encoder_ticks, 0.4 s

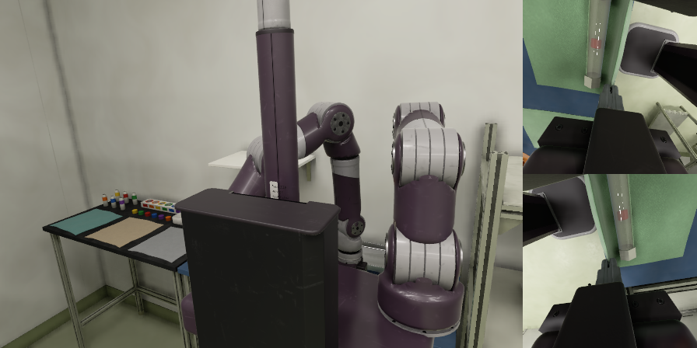R joints -12 7 61 106 -2 7 -75, 303 -138 880, 0 0 -100, 100 -2 0, 2. L joints -37 38 16 121 1 5 -53, 303 4 880, 0 0 -100, -100 0 0, 2. Torso joints 760. Base. Camera -503 -240 1480, 82 51 -27, 51 -86 -6
1910,2129,2737,3249,2025,2122,1195,2,1624,2486,2231,3424,2054,2100,1442,2,760,0,0,2048

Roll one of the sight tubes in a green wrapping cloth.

1915,2137,2720,3234,2032,2146,1183,0,1640,2486,2220,3409,2055,2126,1426,0,760,0,0,2048
